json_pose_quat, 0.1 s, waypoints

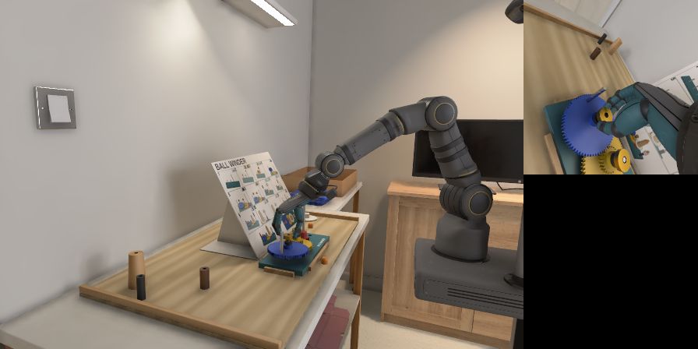R 494 260 93, 0 1 -100, 89 45 0, 19, tips 13 23 104, 20 55 105, 6 54 105. Base. Camera 210 1097 391, 39 -91 -15, -92 -40 1
{"arm": {"position": [0.494, 0.260, 0.093], "rotation": [0.001, -0.524, -0.852, -0.003], "gripper": 0.019, "thumb": [0.013, 0.023, 0.104], "index": [0.020, 0.055, 0.105], "middle": [0.006, 0.054, 0.105]}, "base": [0.000, 0.000, 0.000]}

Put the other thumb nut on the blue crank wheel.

{"arm": {"position": [0.493, 0.260, 0.091], "rotation": [0.000, -0.638, -0.770, -0.001], "gripper": 0.005, "thumb": [0.014, 0.039, 0.099], "index": [0.019, 0.047, 0.102], "middle": [0.005, 0.046, 0.102]}, "base": [0.000, -0.001, 0.000]}
